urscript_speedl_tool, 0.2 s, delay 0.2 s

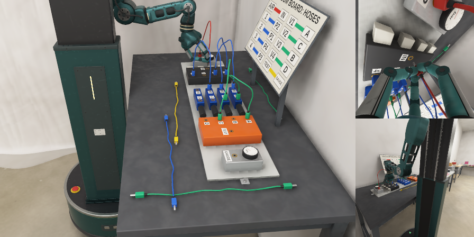R 122 561 1349, 59 80 -11, 81 -59 6, 1, tips 0 -1 146, 12 7 151, -11 6 151. Base. Camera 647, 0 54 84, 100 0 0

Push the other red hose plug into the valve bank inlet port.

speedl(in_tool([0.000, 0.000, 0.000, 0.00, 0.00, 0.00]), a=5)
rq_move(205)
set_thumb([0.000, -0.003, 0.005])
set_index([0.005, 0.005, 0.003])
set_middle([0.005, 0.000, -0.003])
set_base([0.000, 0.000, 0.00])
